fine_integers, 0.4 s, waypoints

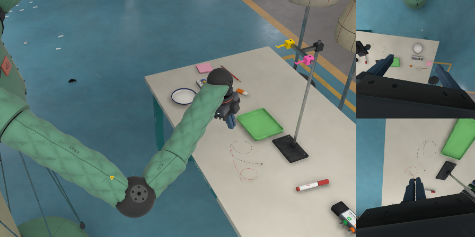R 891 -222 220, 25 -9 -96, 77 62 14, 5. L 725 185 631, 0 0 -100, 0 100 0, 110. Camera 396 -1251 1247, 20 72 -66, 96 -28 -1
89139,-22231,22034,12673,25810,434,462,72480,18547,63059,3,-31399,-7,11000

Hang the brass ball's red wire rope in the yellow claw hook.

91742,-21614,36774,5930,26104,748,420,72487,18556,63061,1,-31397,-6,11000
